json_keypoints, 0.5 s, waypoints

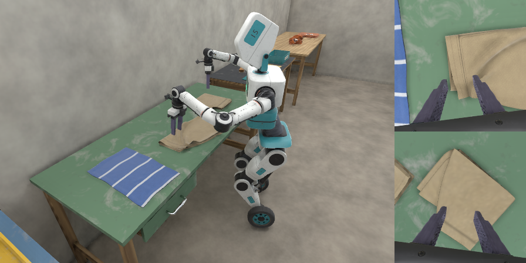R 430 -331 978, 1 -1 -100, 9 -100 1, 60. L 561 294 926, 12 -6 -99, -39 -92 1, 54. Base. Camera 254 1509 1681, 12 -84 -52, -99 -13 -2
{"right": {"points": [429.0, -330.1, 1098.0, 426.3, -291.1, 977.8, 433.1, -370.3, 978.3]}, "left": {"points": [546.3, 300.9, 1044.9, 546.7, 259.6, 926.2, 575.6, 328.1, 925.8]}, "base": [0.0, 0.0, 0.000]}

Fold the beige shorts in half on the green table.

{"right": {"points": [428.9, -329.9, 1098.2, 426.2, -290.9, 978.0, 433.1, -370.1, 978.4]}, "left": {"points": [571.8, 282.3, 983.3, 566.0, 243.9, 863.8, 597.1, 311.5, 863.7]}, "base": [-0.1, 0.0, 0.000]}
